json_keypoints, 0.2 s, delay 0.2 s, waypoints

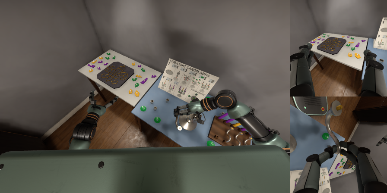R 334 -190 1041, 7 61 -79, -4 79 61, 3, tips 0 -10 145, 12 10 146, -12 9 146. L 451 247 1061, 97 -8 -25, -13 -98 -16, 126, tips 0 75 145, 12 -74 147, -12 -74 147. Base. Camera 120 3 1567, 54 -1 -84, -2 -100 0
{"right": {"points": [326.2, -263.2, 1135.5, 334.5, -199.4, 1033.6, 333.6, -181.2, 1047.5], "thumb": [0.0, -10.4, 144.5], "index": [11.5, 10.0, 146.2], "middle": [-11.5, 9.2, 146.2]}, "left": {"points": [335.0, 256.7, 1090.7, 441.6, 175.3, 1048.9, 460.0, 318.3, 1072.9], "thumb": [0.0, 75.1, 145.5], "index": [11.5, -74.1, 146.5], "middle": [-11.5, -74.1, 146.5]}, "base": [0.0, 0.0, 0.000]}

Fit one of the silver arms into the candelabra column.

{"right": {"points": [326.7, -267.3, 1134.5, 334.9, -202.0, 1033.6, 334.2, -186.1, 1045.8], "thumb": [0.0, 11.2, 132.6], "index": [11.5, -6.4, 138.2], "middle": [-11.5, -8.7, 137.7]}, "left": {"points": [335.3, 253.2, 1091.6, 442.0, 172.1, 1049.4, 460.3, 315.0, 1073.9], "thumb": [0.0, 75.2, 145.4]}, "base": [4.9, -17.6, -0.093]}
